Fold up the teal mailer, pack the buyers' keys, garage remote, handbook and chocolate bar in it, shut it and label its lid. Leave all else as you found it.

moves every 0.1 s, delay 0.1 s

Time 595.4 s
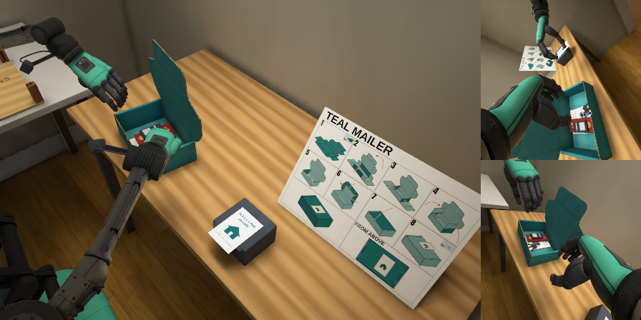C547 R448663404480593530521474594042t515518625i521576626m504575625r488576622l472576609e433627286 L411657453523596514422510561045t515483624i521423625m504423625r487424622l472422609e302634472

Rt500503499i500496499 L500484534485469500500t500501500i500501500
Rt499501500i500500499m500499500 L500485531486471499500i500500501
L500489525489477499500i500499500
L500493517493485500500
L500496508497493500500
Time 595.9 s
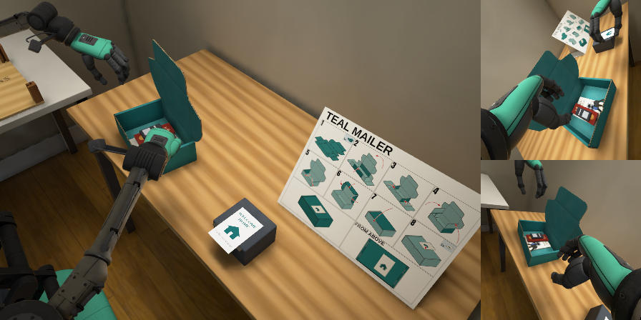C547 R448663404480593530521474594037t515521625i521572625m504572625r488573622l472576609e433627286 L411650470521598500403521509041t515481624i521425626m504424625r487424622l472422609e297632473

hold
hold
hold
L500500500500500500500
R502500502501502500500 L502498500500498500500
R506500505503506502500 L505494500500496499500
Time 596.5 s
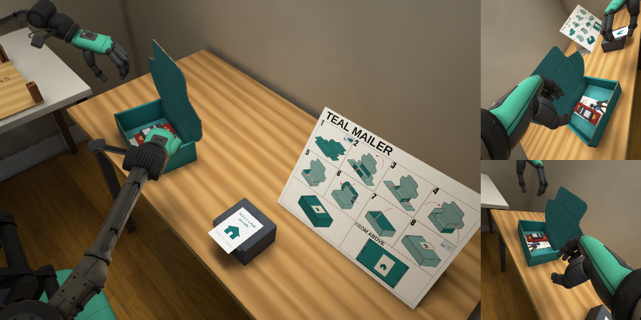C547 R448663404480593530521474594037t515520625i521573625m504572625r488573622l472576609e433627286 L411649471521598499402521504042t515481624i521425625m504424625r487424622l472422609e297631473

R513501509505511505500 L510489499501493499500
R520502514508518507500 L515484499501489498500
R526502518510523509500 L520479499501485498500
R528502520512525510500 L522476500501483497500
R530503521513526511500 L523475500501483497500
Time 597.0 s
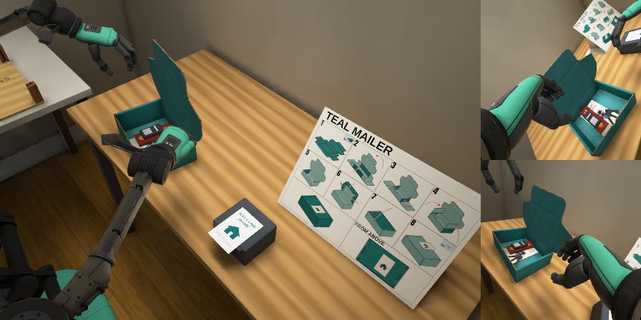C547 R457664411481586547549467581037t515521625i521573625m504572625r488573622l472576609e432629288 L418642471523597504404523487042t515481624i521425625m504424625r487424622l472422609e303632473

R529503522513527511500 L523476500501483497500
R528503523512527511500 L523475499501483496500
R528502523512528510500 L523475499501483496500
R526503522511526509500 L526478501501484497500
R522503520510522508500 L530483503501486499500
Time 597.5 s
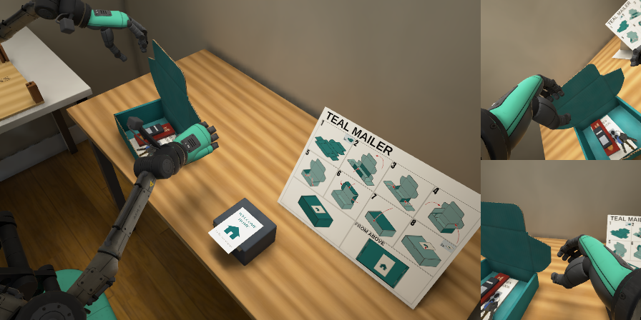C547 R474664424494570572586467539037t515521625i521573625m504572625r488573622l472576609e427648301 L431629471526596513414529457042t515481624i521425625m504424625r487424622l472422609e324629471

R514502518507516506500 L536491506500490501500
R504501515504510503500 L541499509499495502500
R496500514502505501500 L537507510499498502500e530490488
R491500516 L527514508
R489499517e498503515 L515517506500500500500
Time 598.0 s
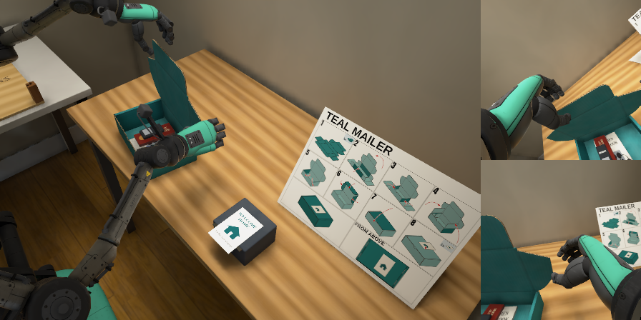C547 R476665433502564577593471522037t515521625i521573625m504572625r488573622l472576609e422657312 L449629475522597514418526449042t515481624i521425625m504424625r487424622l472422609e341625465

R489498518 L506520503
R490499515 L501517501
R492500511 L500513500
R496500506 L500507500
hold
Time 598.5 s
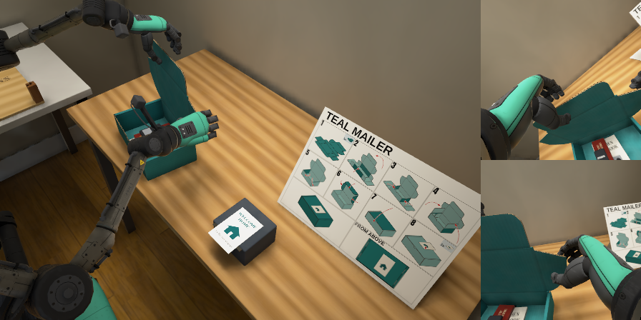C547 R472665439502564577593470522037t515521625i521573625m504572625r488573622l472576609e421658318 L450637476522597514418526449042t515481624i521425625m504424625r487424622l472422609e340628464

hold
L499500500
hold
R499499500t500504500i500499501m500497500r500496500l500497500 Lt500497500i500503500m500503500r500503500l500503500
Rt500506500i500496501m500495500r500494500l500495500 Lt500495500i500505500m500505500r500505500l500505500
Rt500506500i500496500m500495500l500495500 Lm500505500r500505500
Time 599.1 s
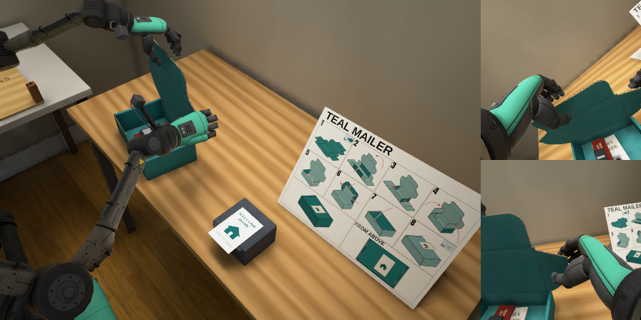C547 R472665440502564577593470522032t515523625i521572626m504570625r488570622l472573609e421658318 L450637476522597514418526449037t515479624i521427625m504427625r487427622l472425609e340628465

Rt500506500i500494500m500495500r500494500l500495500 Lt500496500i500505500m500505500r500505500l500505500
Rt500505500i500494500m500495500r500494500l500495500 Lt500496500i500505500m500505500r500505500l500505500
Rt500505500i500495500m500495500r500494500l500495500 Lt500496500i500505500m500505500r500505500l500505500
Rt500505500i500494500m500495500r500494500l501495500 Lt500496500i500505500m500505500r500505500l500505500
Rt500505500i500494500m500495500r500494500l501494500 Lt500495500i500505500m500505500r500505500l500505500
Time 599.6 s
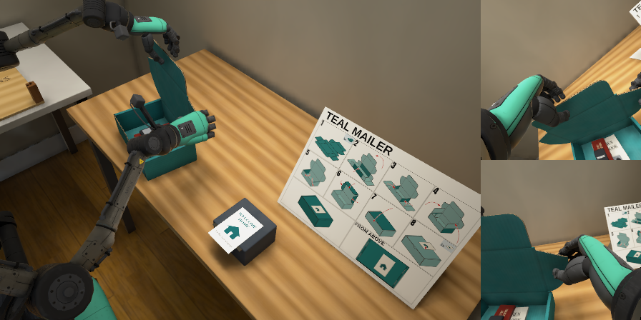C547 R472665440502564577593470522018t515531625i521564626m504563625r488562622l472566609e421658318 L450637476522597514418526449025t515474625i521434625m504434625r487434622l472431609e340628465

Rt500505500i500494500m500495500r500494500l500495500 Lt500495500i500505500m500505500r500505500l500505500
Rt500506500i500493500m500495500r500494499l500495500 Lt500495500i500505500m500505500r500505500l500506500
Rt500506500i500493500m500495500r500494499l500495500 Lt500495500i500505500m500505500r500505500l500506500
Rt500506500i500493500m500495500l500495500 Lt500495500i500505500m500505500r500505500l500506500
Rt500501499i500495499m500495500r500499500l500495500 Lt500495500i500505500m500505500r500505500l500506500
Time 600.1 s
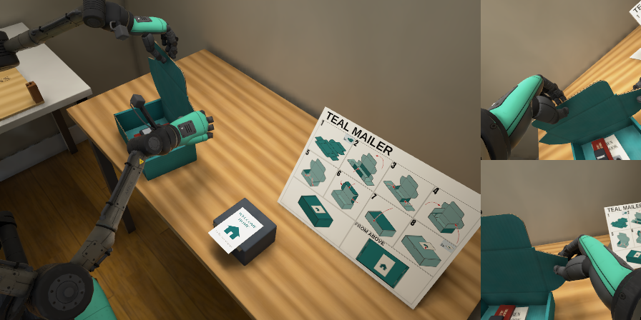C547 R472665440502564577593470522003t515537626i521555627m504555626r487553622l472557609e421658318 L450637476522597514418526449009t515466625i521442626m504442626r487442622l472441609e340628465

R500500500t501508497i500495498m500499499r500499500l500493500 Lt500495500i500505500m500505500r500505500l500506500
Rt502517494i499491496m500499498 Lt500495500i500506500m500505500r500505500
Rt502525491i499490496m500497498r500497499 Lt500498499i500502499m500501499r500506500l501504500
Rt502525491i499489496m500496498r501496498 Lt500491497i500504498m500501499r500502499
Rt502523491 Lt501483493i499507496m500503497r501504498
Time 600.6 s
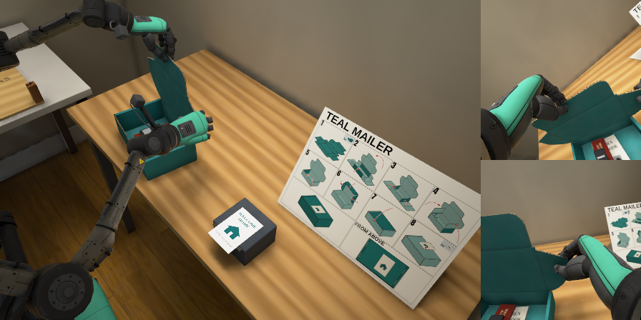C547 R471665440502564577593471522000t515540625i521554626m504553625r487553622l472550609e421658318 L450637476522597514418526449001t515463625i521447625m504447625r487447622l473448610e340628465

Ri499488495m501495497r501495498 Lt502478491i499509496m500505498r501504498
Rr500496498 Lr501504498
Li499510496m500505498l500501500
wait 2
L498499499501500498500i500510496
L496500497503500495500
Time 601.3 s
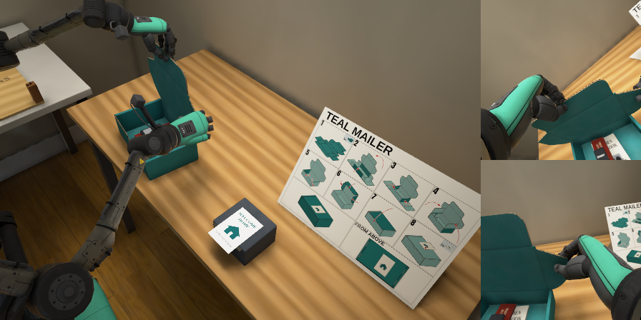C547 R472665440502564577593470522000t515540625i521553626m504553624r487553622l472550609e421657318 L450637476522597514418526449000t515460624i520447625m504447625r487447622l473449610e340628465

L492501495506499490500
L489502493509499486500
L487503492510500483500
L486505491511500482500
L484507491511500482500
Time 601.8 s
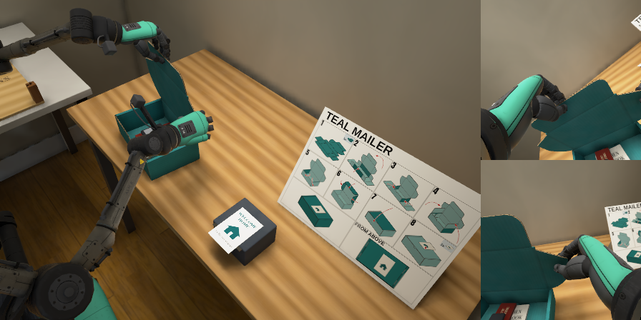C547 R472665440502564577593470522000t515540625i521553626m504553625r487554622l472550609e421658318 L446637474542587526426549454000t515460624i521447625m504447625r487447622l473449610e327637467

L484510490510500482500
L483514490510500482500t502482493m501506497l499501500e469522495
Ri499490496m500496498r502493497 L483519490510499483500
L485524492510499483500
L487529494509500484500
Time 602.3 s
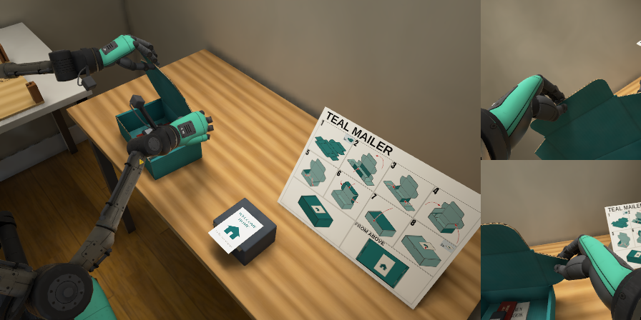C547 R471665440502564577593470523000t514539625i521552625m504554625r487555623l472550609e421657318 L440640469564566540444575466000t516459624i521446625m505447625r487447622l473449610e315646465

L491534497508500484500t502481492m500505497r501503499l500501499
L494535499508500484500e486526479
L497534501509500483500e493522480
L499532502510500483500e501517483
L502530503510500483500l499499501e509512486
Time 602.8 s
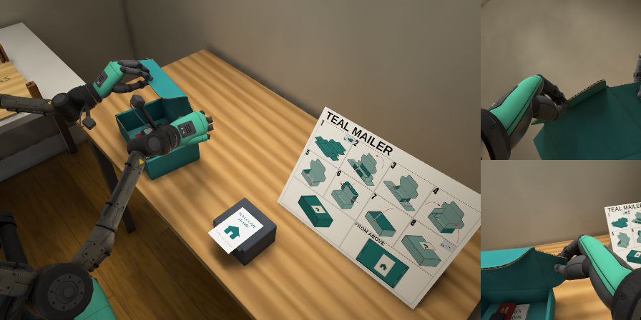C547 R471665440502564577593470522000t515539625i521553626m504553625r488553622l472550609e421658318 L435653466580533550471594483000t516460624i521447625m505446625r488447622l473450608e306660455

L504526504509500484500
L505521504506500488500
L504516503504500493500
L502511502502500497500
hold
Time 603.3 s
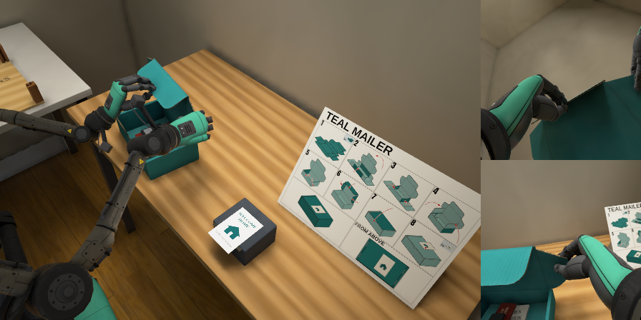C547 R471665440502564577593470522000t515540625i521553626m504553625r488553622l472550609e421657318 L436660467585508553493600496000t516461624i521447625m505445625r488447622l472450609e312662451

hold
hold
Lt501489496i500505498m500503499r500501500
Lt500499500i500501500m500501500r500501500
Lt500501500i500499500m500499500r500499500l500499500
Lt500501500i500499500m500498500r500498500l500498500
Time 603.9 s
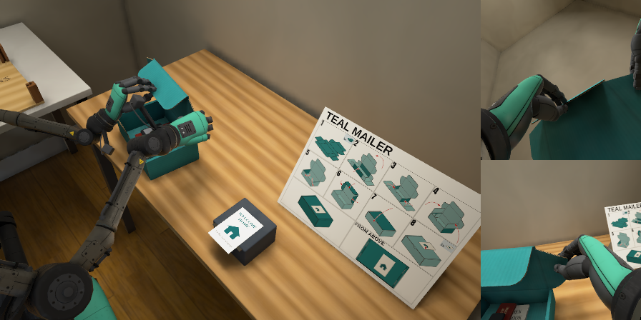C547 R471665440502564577593470522000t515540625i521553626m504553625r488553622l472550609e421658318 L436661467585507553494600497002t516462624i521446625m505444625r488446622l472450609e313662451

L501502501t500502499i500498499r500498499l500497500
Lt500502500m500497500r500498499l500496500
Lt500508500i500491499m500491500r500489499l500491500
Rm500497499r500496498 Lt500513500i499485499m500487499r500483499l500481500
Lt500514500i499482499m500484499r500483499l500485500
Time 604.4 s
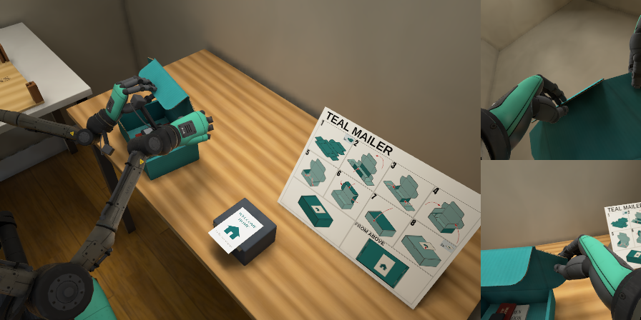C547 R472665440502564577593470522000t515540625i521553626m504553625r488553622l472550609e421657318 L437661467585508553493600496011t516465624i521440625m505439625r488441622l473444609e312662451

Li499486499m499485499r500490500
Li500491499m499489499r500498501l500493500
Li501500500m499495500l500495500
Li501505501m500505501r500503500l500496500
L500499500i501507502m500508502
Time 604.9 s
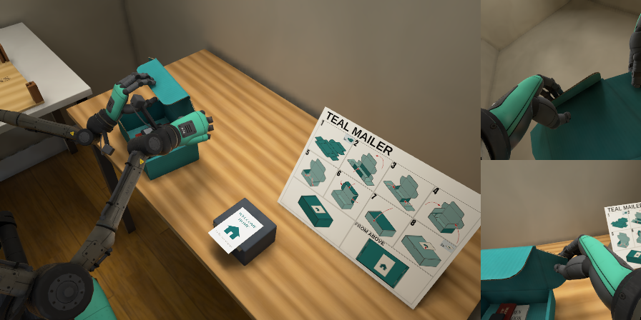C547 R472665440502564577593470522000t515540625i521554626m504553625r488552621l472550609e421657318 L437662467585508553492600496044t515479624i521422624m504419624r488424622l473425610e312662451

L498498499i500505501r500504500l500500499
L495497497i500504500m500504500l500501500
L489494493i500503500r500503500
L481491489i500503500m500503499
L475489485499500500500
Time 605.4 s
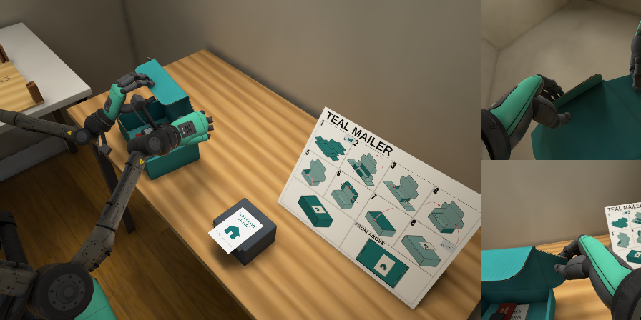C547 R472665440502564577593470522000t515540625i521553626m504553625r487553622l472550609e421657318 L435660466585509553492600496038t515480624i521427625m504426625r488427622l473425609e310662452

L473487485m500501500r500500499
L474488492496501501500i500499500r500499500
L477491503490503504500r500498500
L480496516483506506500
L482500527476508509500
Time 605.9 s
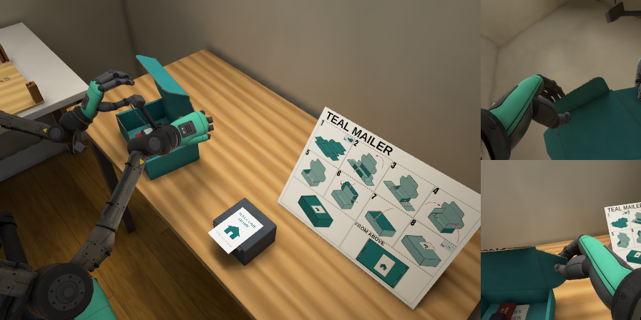C547 R472665440502564577593470522000t515540625i521553626m504553625r487553621l472550609e421657318 L422655462585515550489599489036t515479624i521428626m504428625r488428621l473425609e297660454

L484503535472509510500
L485503538471510511500
L485504539471510512500e475456523
L485504539471509512500e479452522
L486504539470509512500
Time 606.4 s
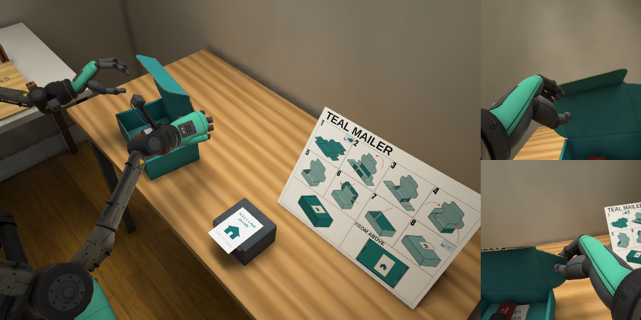C547 R472665440502564577593470522000t515540625i521554626m504553625r487553621l472550609e421657318 L414658477585547522468580450037t515479624i521428626m504428625r488427621l473425609e282644464

Ri499488495 L486505540470509512500
L488504536475508510500
L492503527483505507500
L496502520489503505500
L499503517491503504500
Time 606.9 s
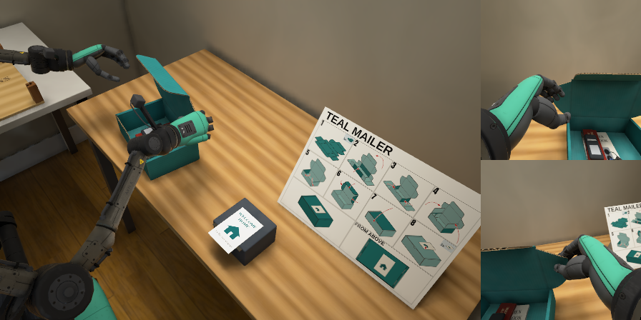C547 R472665440502564577593470522000t515540625i521553626m504553625r487553621l472550609e421658318 L408661495576563483448543427037t515479624i521428626m504428625r488427621l473425609e278624471

L499503517491503504500
L501503520493503503500
L505502525495502502500
L509503527497502501500
L512503529498502501500
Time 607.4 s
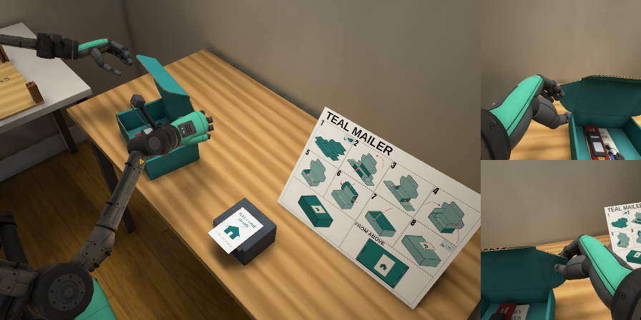C547 R472665440502564577593470522000t515540625i521554626m504553625r487553621l472550609e421658318 L409662505572564472442531425037t515479624i521428626m504428625r488427621l473425609e286614475

L515505536498502502500
L519505543499502502500
L517504538500502501500
L512504526
L506503513
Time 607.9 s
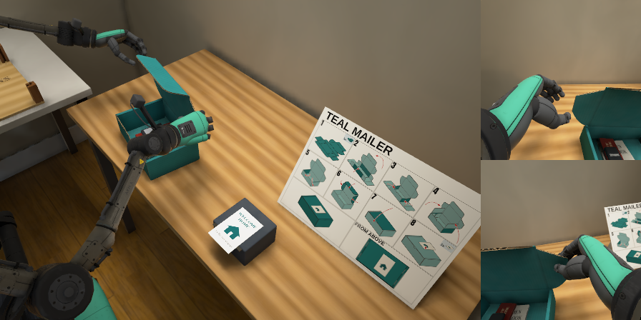C547 R472665440502564577593470522000t515540625i521554626m504553625r487553621l472550609e421658318 L417664522569564467438529427037t515479624i521428626m504428625r488427621l473425609e306609478

hold
hold
hold
hold
hold
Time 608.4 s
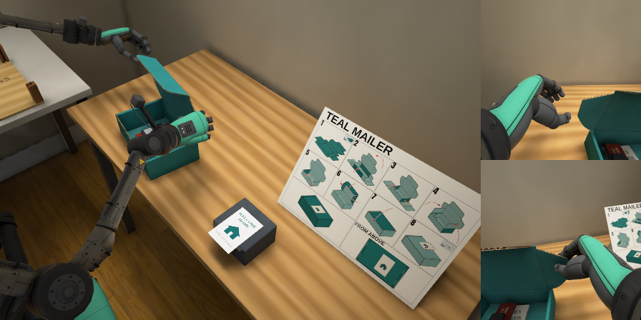C547 R472665440502564577593470522000t515540625i521554626m504553625r487553621l472550609e421658318 L418665525569564468439529426037t515479624i521428626m504428625r488427621l473425609e307609478

L504501495501501499500
L508502489502501498500
L513504483502501497500
L514504479
L514502478501501498500
